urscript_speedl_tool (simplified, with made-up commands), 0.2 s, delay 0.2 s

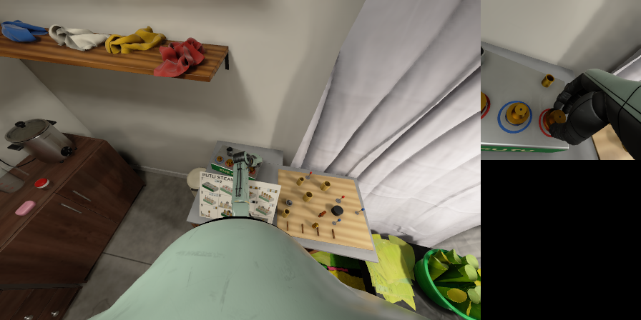R 87 874 594, 0 100 2, 68 -1 73, 28, tips 19 33 149, 30 78 150, 7 82 150, -13 52 68. Base. Camera 1767, 2 80 60, 100 -2 0

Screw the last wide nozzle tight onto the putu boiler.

speedl(in_tool([0.001, -0.001, 0.001, 0.02, 0.00, 1.30]), a=5)
rq_move(225)
set_thumb([0.000, 0.000, 0.000])
set_index([0.000, 0.000, 0.000])
set_middle([0.000, 0.000, 0.000])
set_ring([0.000, 0.000, 0.000])
set_base([0.000, 0.000, 0.00])
